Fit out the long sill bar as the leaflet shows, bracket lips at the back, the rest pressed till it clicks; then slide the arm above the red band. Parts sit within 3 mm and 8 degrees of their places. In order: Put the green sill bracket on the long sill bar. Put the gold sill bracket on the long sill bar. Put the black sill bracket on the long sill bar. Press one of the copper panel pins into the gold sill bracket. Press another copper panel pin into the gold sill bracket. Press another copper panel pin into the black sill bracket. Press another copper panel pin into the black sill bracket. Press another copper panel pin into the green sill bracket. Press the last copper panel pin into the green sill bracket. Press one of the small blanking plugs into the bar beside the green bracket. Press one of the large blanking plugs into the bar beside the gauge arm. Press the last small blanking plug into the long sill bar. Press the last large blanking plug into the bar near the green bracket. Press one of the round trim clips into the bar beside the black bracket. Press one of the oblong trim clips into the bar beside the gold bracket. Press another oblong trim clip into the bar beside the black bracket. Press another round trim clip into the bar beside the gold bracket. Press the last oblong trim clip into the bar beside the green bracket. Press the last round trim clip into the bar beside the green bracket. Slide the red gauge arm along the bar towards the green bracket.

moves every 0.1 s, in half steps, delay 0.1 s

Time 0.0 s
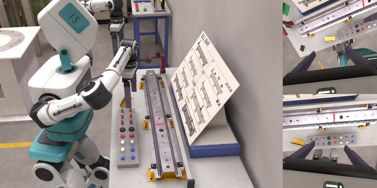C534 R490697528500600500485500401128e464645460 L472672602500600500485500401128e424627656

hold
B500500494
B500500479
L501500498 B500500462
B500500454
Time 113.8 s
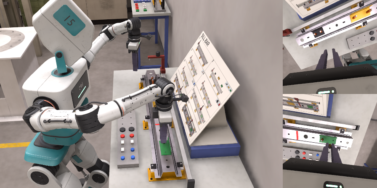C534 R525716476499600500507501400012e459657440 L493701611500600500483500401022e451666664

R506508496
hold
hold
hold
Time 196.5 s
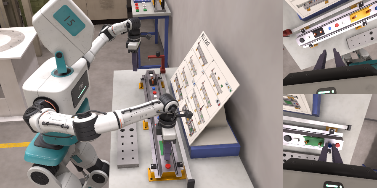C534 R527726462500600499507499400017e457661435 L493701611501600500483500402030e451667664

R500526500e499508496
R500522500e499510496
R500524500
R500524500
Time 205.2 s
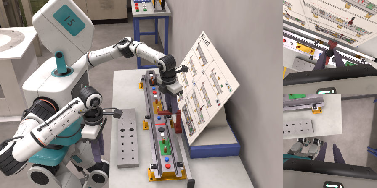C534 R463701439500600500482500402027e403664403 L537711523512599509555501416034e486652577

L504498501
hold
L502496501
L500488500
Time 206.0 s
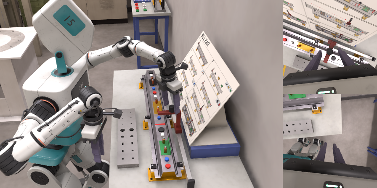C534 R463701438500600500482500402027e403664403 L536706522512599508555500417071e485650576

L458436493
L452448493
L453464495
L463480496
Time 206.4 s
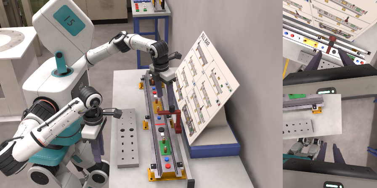C534 R463701438500600500482500402027e403664403 L528693520512599508555500417071e481643577

L475492498
L487498500
hold
L500500500
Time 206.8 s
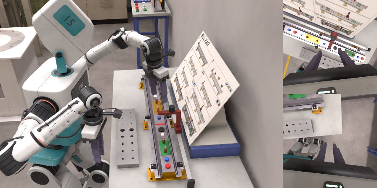C534 R463701438500600500482500402027e403664403 L522690520512599508555500417071e480641579

hold
hold
hold
hold
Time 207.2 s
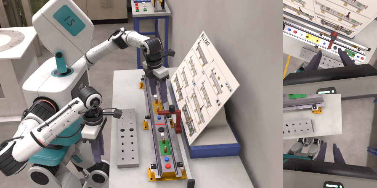C534 R463701438500600500482500402027e403664403 L522690520512599508555500417071e480641579

hold
hold
hold
hold
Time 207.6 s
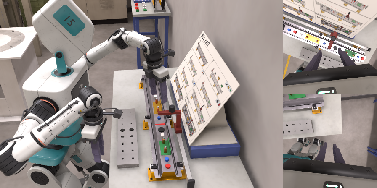C534 R463701438500600500482500402027e403664403 L522690520512599508555500417071e480641579

done
